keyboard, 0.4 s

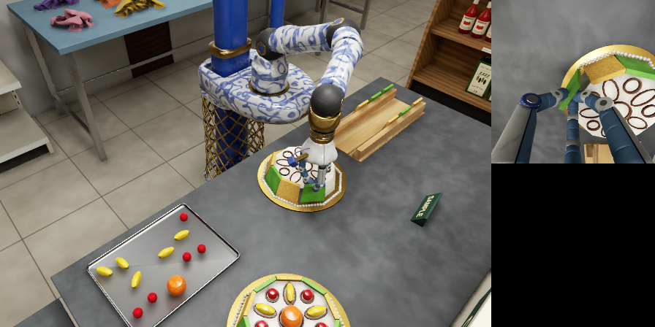R 190 733 699, 1 100 -7, -11 7 99, 5, tips 0 -17 147, 6 4 147, -7 4 147. Base. Camera 1675, 1 69 73, 100 -1 0

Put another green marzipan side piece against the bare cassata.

> a2 f15 w9 i2 j1 x5
